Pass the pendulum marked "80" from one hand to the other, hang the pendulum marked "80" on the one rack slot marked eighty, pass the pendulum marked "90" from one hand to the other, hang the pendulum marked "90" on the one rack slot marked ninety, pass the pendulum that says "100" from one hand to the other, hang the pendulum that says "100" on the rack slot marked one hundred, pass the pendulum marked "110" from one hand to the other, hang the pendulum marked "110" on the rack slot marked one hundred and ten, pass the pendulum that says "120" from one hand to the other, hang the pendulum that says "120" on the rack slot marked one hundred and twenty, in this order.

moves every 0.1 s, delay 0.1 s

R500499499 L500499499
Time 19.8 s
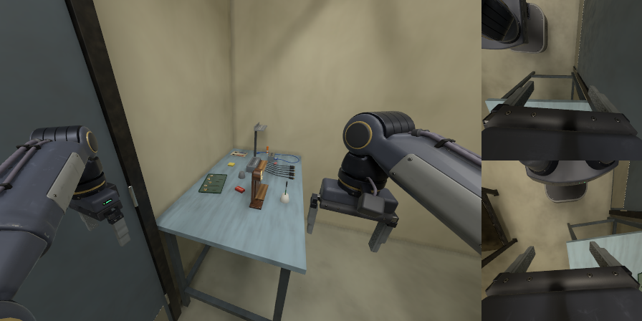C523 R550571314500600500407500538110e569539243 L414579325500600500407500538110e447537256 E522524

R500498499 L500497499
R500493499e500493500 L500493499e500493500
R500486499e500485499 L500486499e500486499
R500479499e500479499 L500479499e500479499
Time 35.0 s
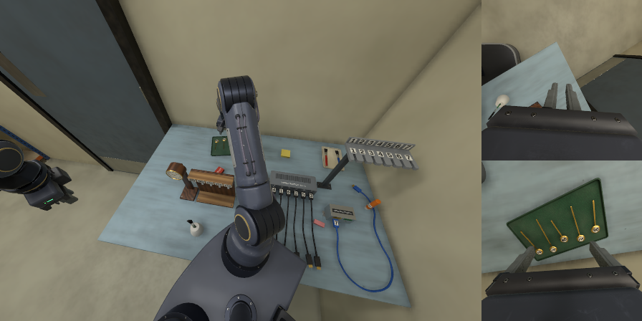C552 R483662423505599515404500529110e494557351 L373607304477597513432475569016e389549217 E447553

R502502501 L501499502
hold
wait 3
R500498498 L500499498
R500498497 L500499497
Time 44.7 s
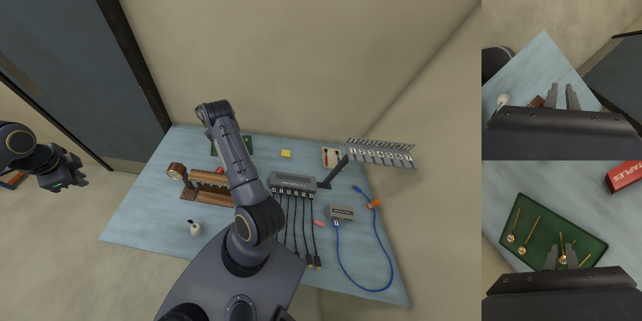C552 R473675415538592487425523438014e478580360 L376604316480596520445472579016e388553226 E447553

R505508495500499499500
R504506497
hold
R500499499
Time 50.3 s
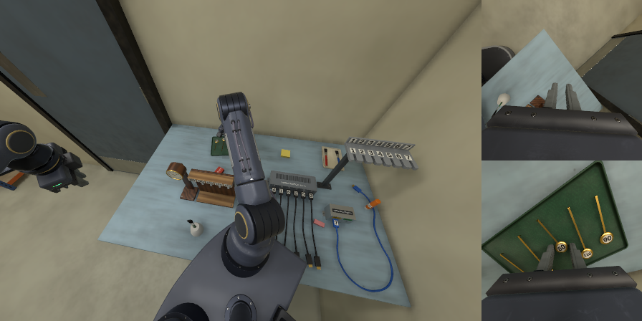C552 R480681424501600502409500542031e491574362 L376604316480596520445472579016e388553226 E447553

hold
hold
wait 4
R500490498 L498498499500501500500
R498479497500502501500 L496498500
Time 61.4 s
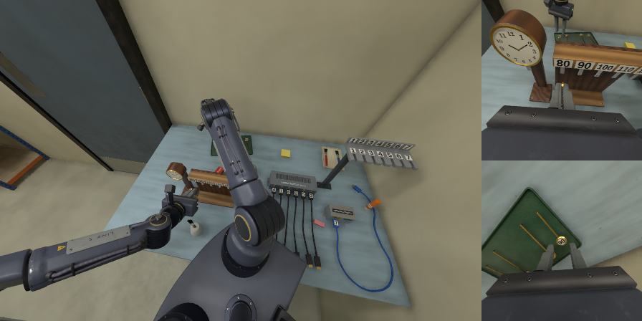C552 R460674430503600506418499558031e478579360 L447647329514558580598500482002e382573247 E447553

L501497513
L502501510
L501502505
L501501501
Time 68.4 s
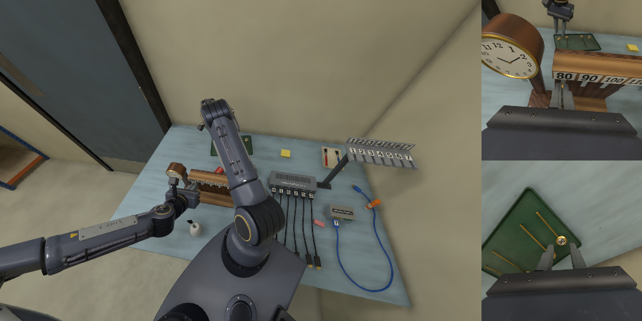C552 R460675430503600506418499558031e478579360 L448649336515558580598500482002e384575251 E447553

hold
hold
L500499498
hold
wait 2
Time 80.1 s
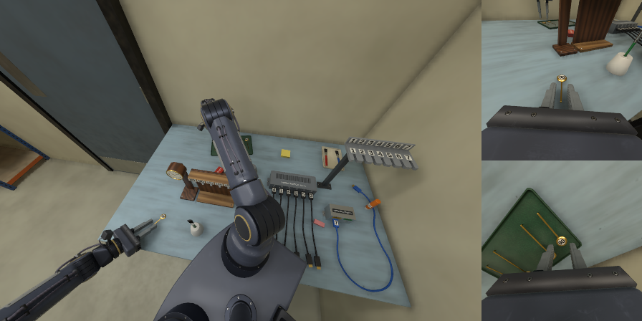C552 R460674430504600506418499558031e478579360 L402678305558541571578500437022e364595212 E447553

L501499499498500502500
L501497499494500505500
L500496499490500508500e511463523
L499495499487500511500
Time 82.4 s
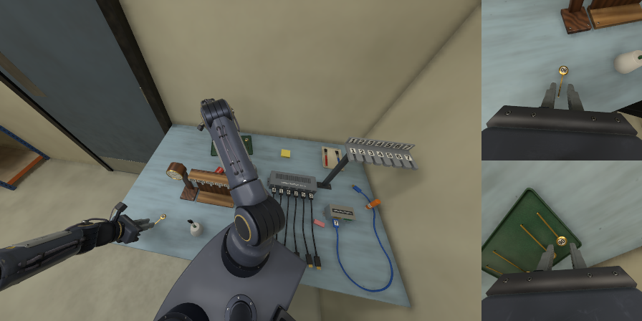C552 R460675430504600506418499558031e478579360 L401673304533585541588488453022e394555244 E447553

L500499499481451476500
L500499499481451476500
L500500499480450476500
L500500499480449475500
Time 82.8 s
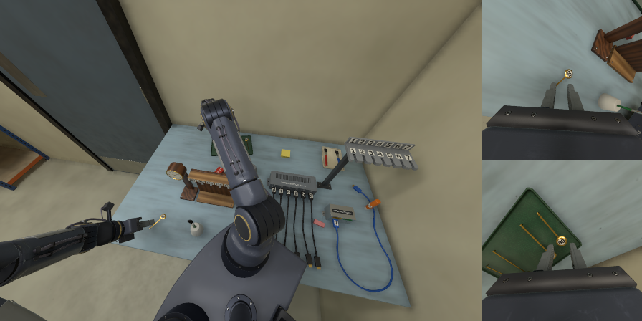C552 R460675430504600506418499558031e478579360 L401673304534585541586455523022e400554250 E447553

L500499499481450476500
L500499498480449475500
L500500498480451476500
L500500499481451476500
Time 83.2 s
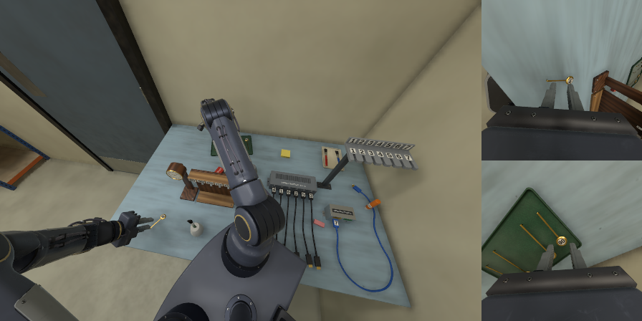C552 R460675430504600506418499558031e478579360 L400673304534585541520451585022e408554257 E447553

L501500499480449475500
L501499499481450476500
L500499499482453477500
L500499499484460480500
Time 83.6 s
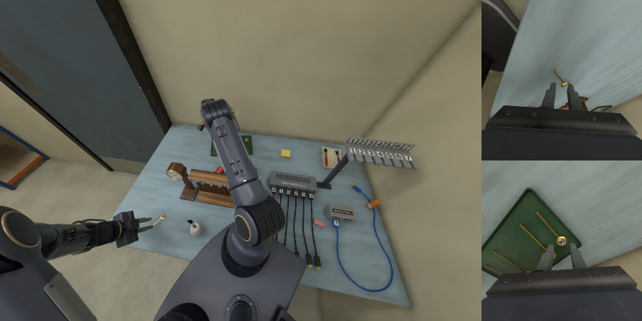C552 R460675430504600506418499558031e478579360 L400673304533585541454477585022e413554261 E447553

L500500499491477488500
L500499499496491495500
L500500498
hold
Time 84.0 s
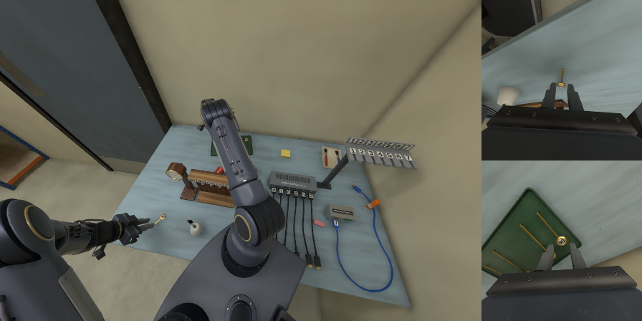C552 R460675430504600506418499558031e478579360 L400673304534585541423500563022e415555263 E447553

hold
hold
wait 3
L501506499500499500494
L501512499
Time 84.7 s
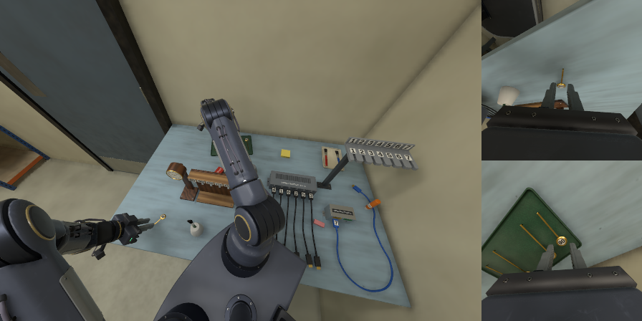C552 R460675430504600506418499558031e478579360 L400673304534585541423500564022e415555263 E447553

L500514498
L499512499
L500510499
L501508499
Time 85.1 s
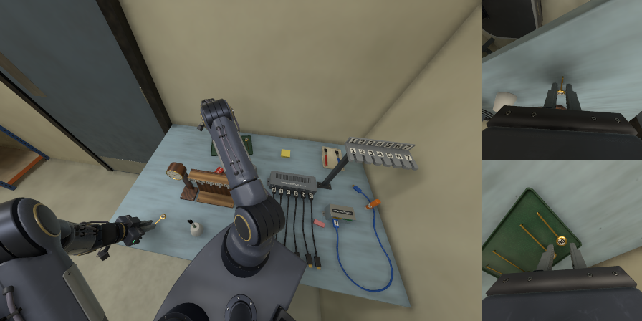C552 R460675430504600506418499558031e478579360 L401679304534585541422501563016e413558265 E447553

L500505499
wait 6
L500500498
hold
hold
L500500498500500500484
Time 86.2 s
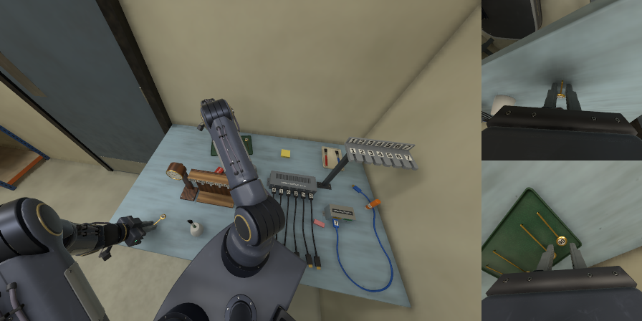C552 R460675430504600506418499558031e478579360 L400681304534585541422500563016e411560266 E447553

hold
hold
hold
hold
hold
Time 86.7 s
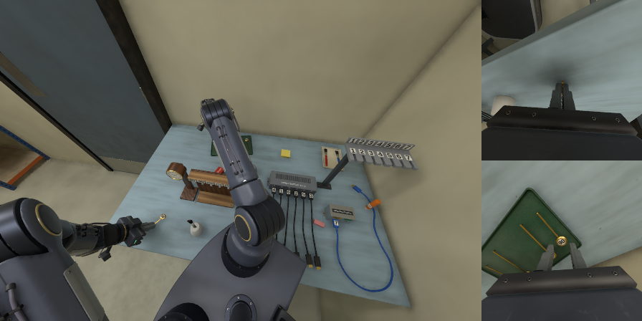C552 R460675430504600506418499558031e478579360 L400681304534585541422500563002e411560266 E447553

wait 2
L501488499501501501500
L501478499502503503500
L500477500505507507500
L499483501507511510500
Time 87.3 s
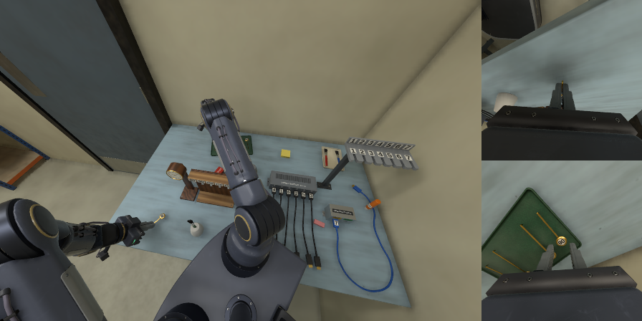C552 R460675430504600506418500558031e478579360 L401677304533585542423498564002e413557264 E447553

L499488502507514512500
L498490503506514513500
L499491503504514514500
L498490503501513514500
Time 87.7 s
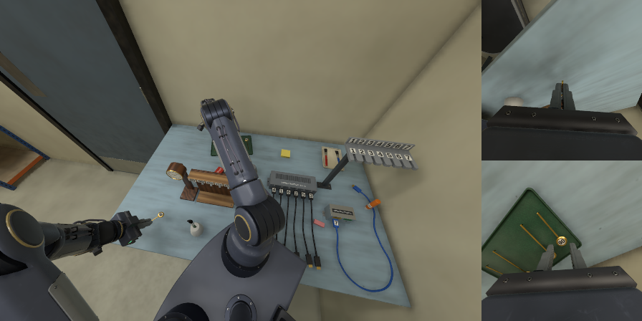C552 R460675430504600506418500558031e478579360 L400671305527586544437481576002e415552260 E447553

L499490503498513514500
L499490503496513514500
L500490503494514513500
L500489503492514511500
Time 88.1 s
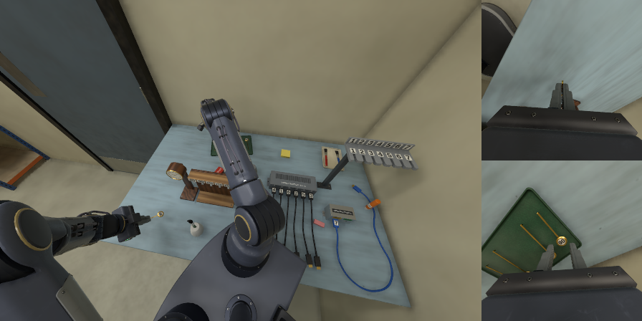C552 R460675430504600506418499558031e478579360 L399668307517591539458472586002e424548260 E447553

L502489503491515509500
L503489503491516508500
L505490503492517506500
L507490503494518505500
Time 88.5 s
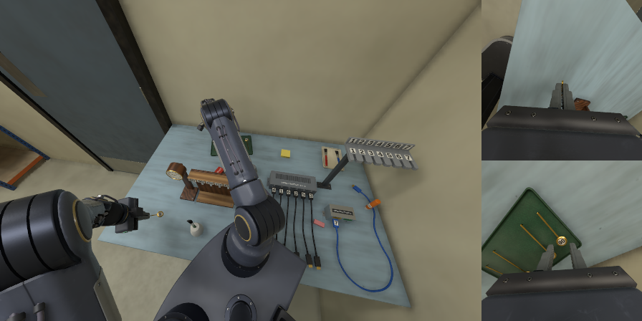C552 R460675430504600506418499558031e478579360 L400663308511597523484479596002e438548265 E447553

L509490502497519504500
L510491502500519503500
L511492503502520502500
L511493503503519502500
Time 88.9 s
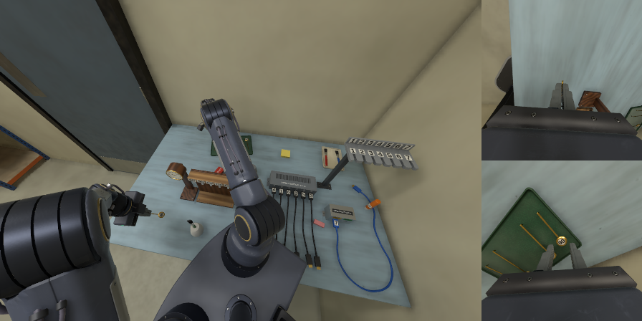C552 R460675430504600506418499558031e477579360 L404659310510598516512482598002e441547263 E447553

L511494503505519502500
L511495503507519503500
L510495502508518503500
L510495502509518503500
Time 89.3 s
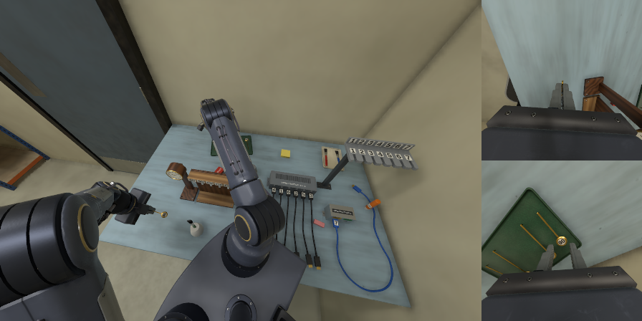C552 R460675430504600506418499558031e478579360 L407657311512597520535477591002e440545260 E447553

L510494501509518503500
L510494501509517503500
L510495501510516504500
L510495502511517504500
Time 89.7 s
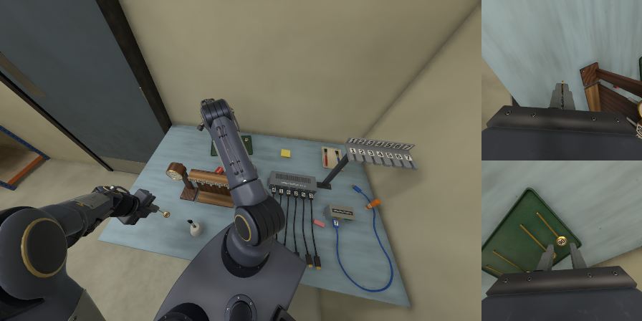C552 R460675430504600506418499558031e478579360 L412655313514595529560468574002e434540253 E447553

L510495502511517504500
L510495502510516504500
L511495502510516505500
L512494502511516505500
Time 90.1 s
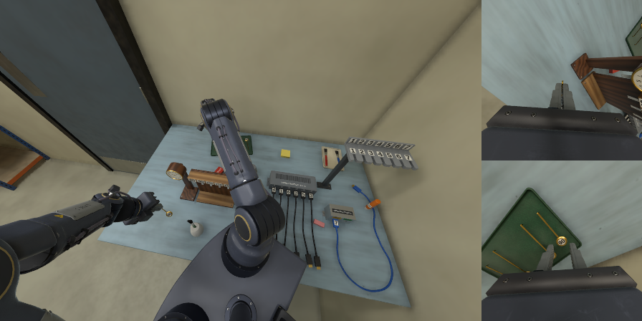C552 R460675430504600506418499558031e478579360 L416654314516591539575463555002e428538248 E447553

L511494502511515505500
L511495502512516506500
L512495503512516507500
L513494504512515507500
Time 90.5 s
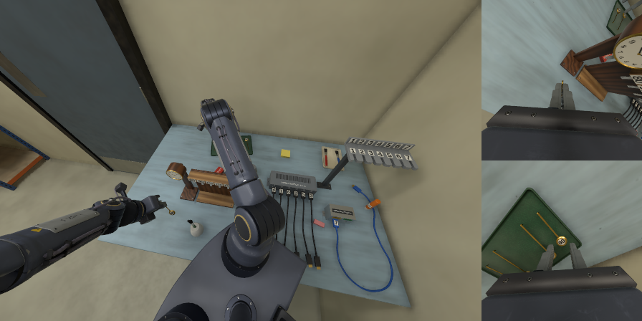C552 R460675430503600506418499558031e478579360 L420652315519585549588463531002e419538242 E447553

L515494504512514507500
L516495504511514508500
L516494505512514509500
L518494506512513509500
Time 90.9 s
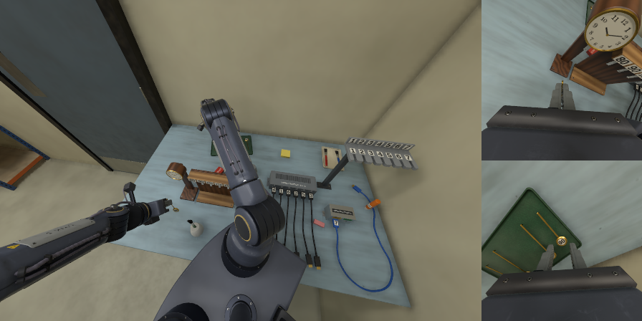C552 R460675430504600506418499558031e478579360 L426650318521579558595470507002e406542236 E447553

L520493508513511510500
L524493512513510511500e471527504
L528492516515508511500e477529515
L531491519516505510500e483530524
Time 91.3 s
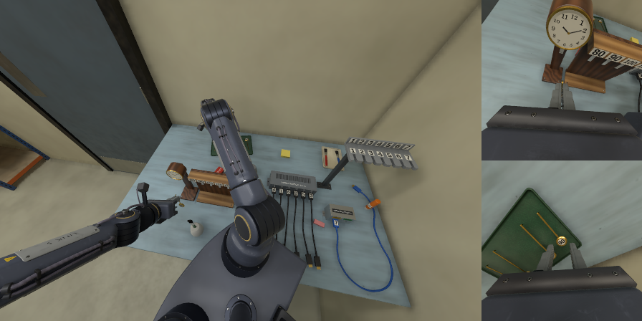C552 R460674430504600506418499558031e478579360 L434648321520571567598485487002e392551234 E447553

L528493519514502507500e489528528
L522497518509500504500e497522527
L516499514505499502500
L511501510503499501500
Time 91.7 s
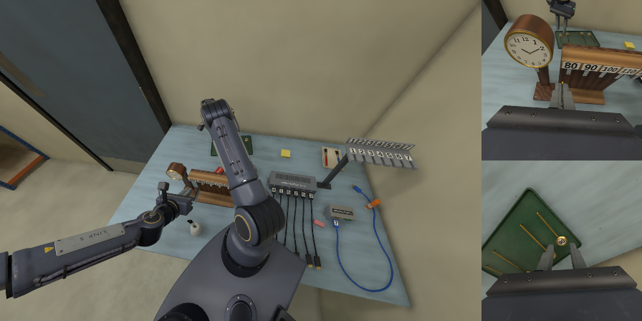C552 R460674430504600506418499558031e478579360 L445646329516560578598499481002e388562244 E447553

L506500505
L502500501
hold
hold
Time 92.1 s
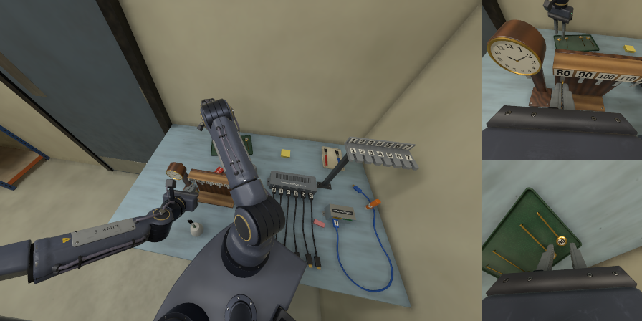C552 R460674430504600506418499558031e478579360 L448646332515558580598500482002e389564249 E447553

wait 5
L500498499
hold
hold
hold
L500501499
L500502500
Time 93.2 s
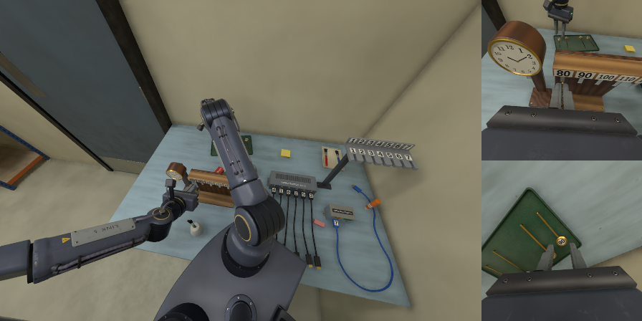C552 R460674430504600506418499558031e478579360 L448646332515558580598500482002e389564249 E447553

L500504501
L500504502
L501503502
L501501503
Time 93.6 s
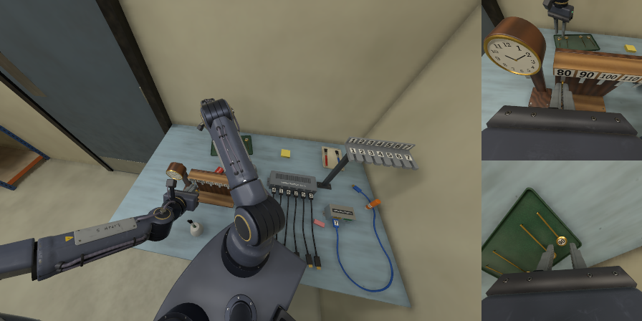C552 R460674430504600506418499558031e478579360 L448647333515558580598500482002e389565250 E447553

L501500504
L501499504
hold
hold
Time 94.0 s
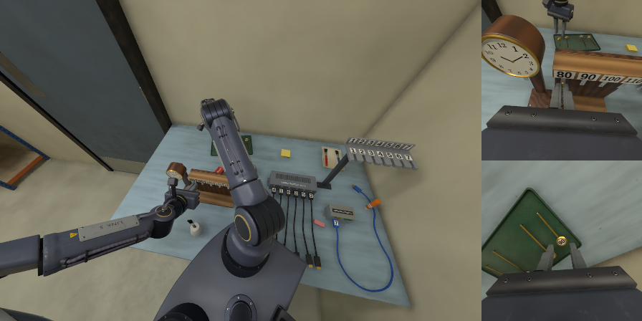C552 R460674430504600506418499558031e478579360 L448648335515558580598500482002e389566251 E447553

R500505499 L500499500501500500514
R501511499
R501513499
R500511499 L500499499500500500500
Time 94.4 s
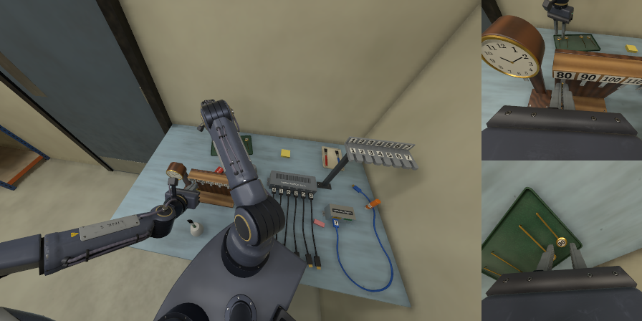C552 R460677430504600506418500558031e477581360 L448648335515558580598500482002e389566252 E447553

R500508499
R500507499
R501503499
L500499499
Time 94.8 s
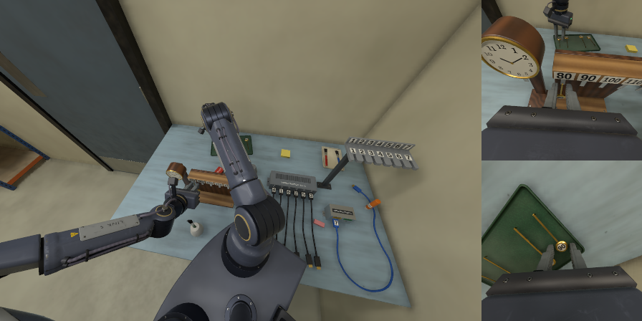C552 R460681431504600506418500558031e477584361 L448648335515558580598500482016e389566251 E447553

hold
hold
R500500499500500500469
hold
hold
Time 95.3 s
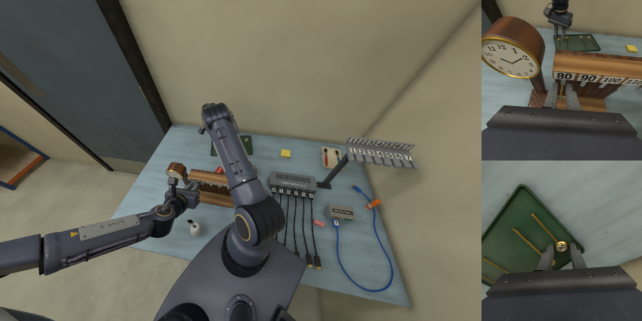C552 R460681431504600506418500558031e477584361 L448648335515558580598500482016e389566252 E447553

hold
hold
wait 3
R500491499 L499496490
R499481497500501500500 L496493481500499500500
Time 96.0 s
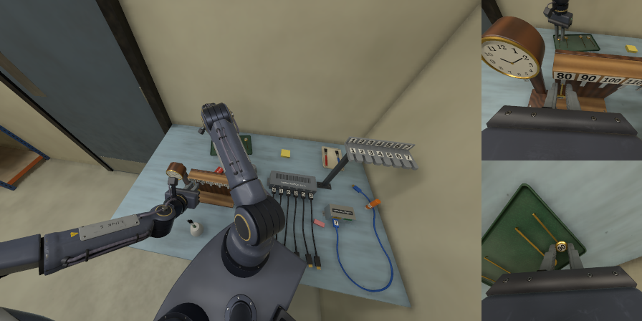C552 R460681431504600505418500558023e477583361 L448648335515558580598500482016e389566251 E447553

R494469491499506503500 L491488475498494498500
R488466483497511506500 L487485476496489495500
R482463478496515508500 L481482479494485493500
R479465474495516508500 L477481482493483493500
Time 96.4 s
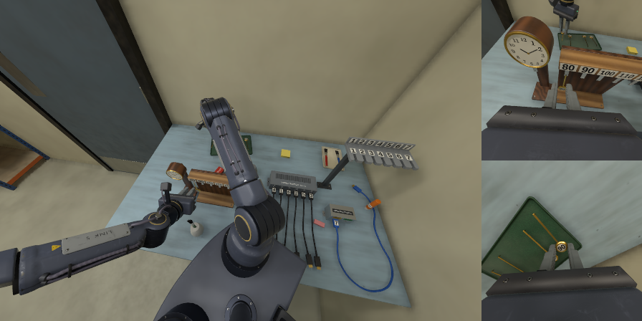C552 R458671428500600504423497564023e478576358 L445644327511560579599496489016e389560244 E447553

R477466470495516508500 L475479485493483493500
R476468468495516508500 L474479486493483493500
R475470467495517509500 L472479489494483493500
R474471467495517509500 L472478491494482493500e521477472
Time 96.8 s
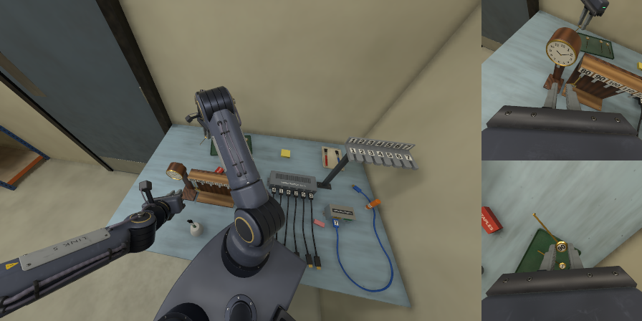C552 R448658417489599499440494580023e479564352 L434636321499567574598486514016e396547231 E447553

R475473467495516508500 L472478493493483492500e516483476
R474474465495516508500 L471478495493482492500e511488480
R475475465495516508500 L472478497493482492500
R474476464495517509500 L472479499493482493500
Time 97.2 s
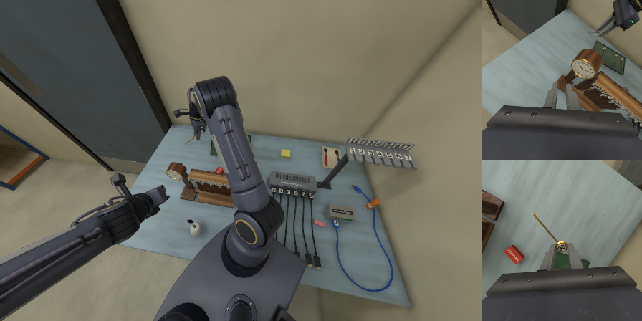C552 R438647404476597496461494592023e481553343 L423627319489574566590479539016e403539221 E447553

R475477464495517509500 L473480501493483493500
R475478463495516509500 L473480504493483492500
R475478462495516508500 L474480506493483492500
R475480462496516508500 L475480508494483493500
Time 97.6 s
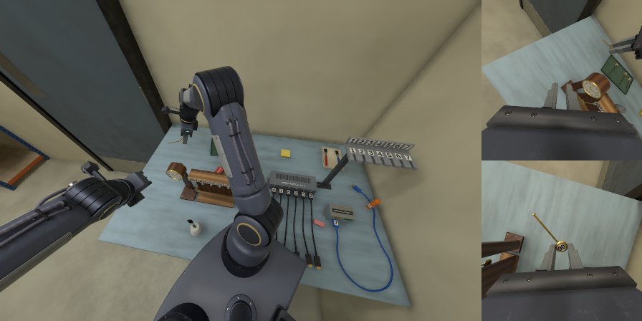C552 R427638389463593497485497599023e485544333 L411619320482582555575475562016e403539219 E447553

R475480461496517509500 L476480511494482493500
R478481462495516509500 L477481513494483493500
R478481460495516509500 L478482516493482492500
R478482460495516508500 L480484518493483493500
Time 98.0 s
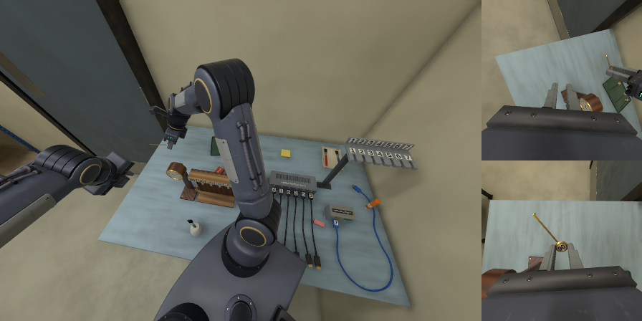C552 R417630374452588501509503600023e489537324 L401611325480588542554474580016e401542225 E447553

R480483459495516508500 L482485522493482493500
R482483460495516508500 L485486524494483493500
R485483460496516508500 L489487526494483493500
R487483461496515508500 L492489526494484494500
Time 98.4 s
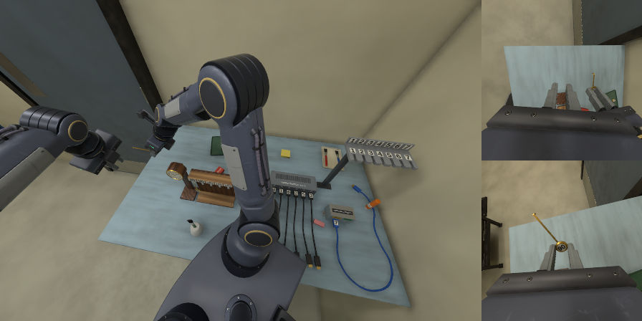C552 R407622356442581509533514593023e495531311 L393604335482595526527479594016e401549244 E447553

R492487469497512506500 L496493521496487495500
R495491478497508504500 L499496515497491497500
R498495488499504502500 L500497507
L500498502500499500500
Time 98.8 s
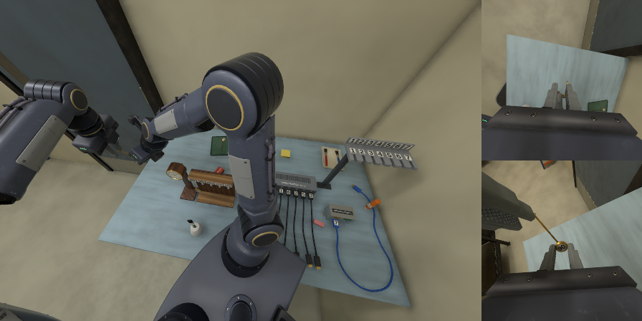C552 R404618345438577514545520587023e497529305 L391602343484597518511484598016e404554255 E447553

R501499498
R501499499500500500500
hold
hold
hold
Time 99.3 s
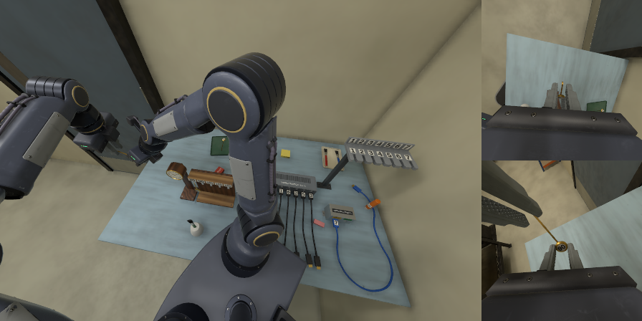C552 R404618345438577515546520586023e498529304 L391601344484597517510484598016e405555256 E447553

hold
L504507500
L507515501
L506518502
L502513502
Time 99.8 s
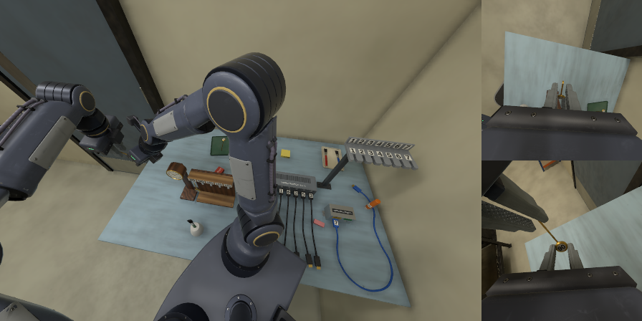C552 R404618345438577515546520586023e498529304 L393606344484597517510484598016e404555256 E447553

L501508500
hold
hold
hold
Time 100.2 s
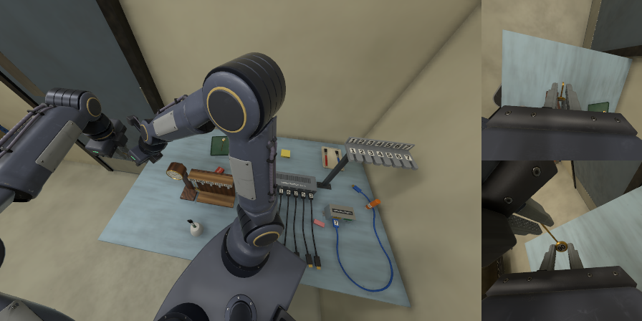C552 R404618345438577515546520586023e498529304 L393608345484597517510484598016e404555256 E447553

hold
hold
hold
L501499499
hold
hold
L501499499500500500484
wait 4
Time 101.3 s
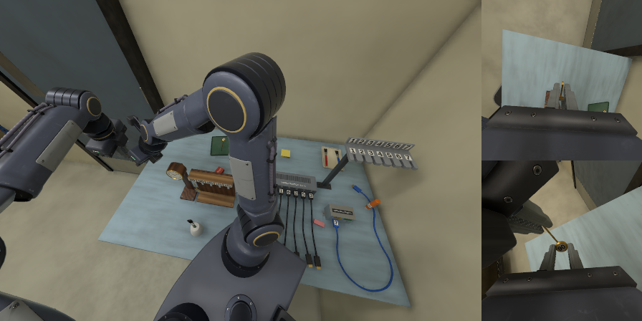C552 R404618345438577515546520586023e498529304 L393608345484597517510484598003e404556256 E447553

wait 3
R500499499500500500517 L500500499
hold
hold
R501499498
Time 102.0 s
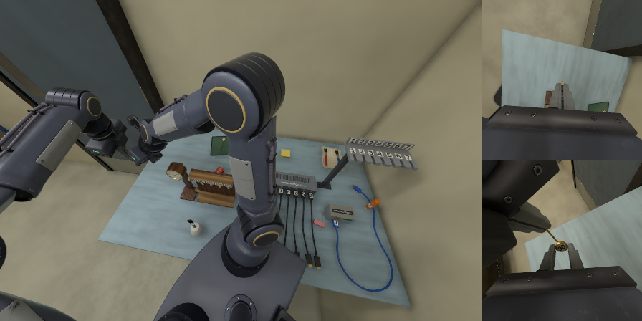C552 R404618345438577515546520587032e497529305 L393608345484597517510484598002e404556256 E447553

hold
hold
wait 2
R505492499e503499492
R510484500e510497489 L501499497500501501500
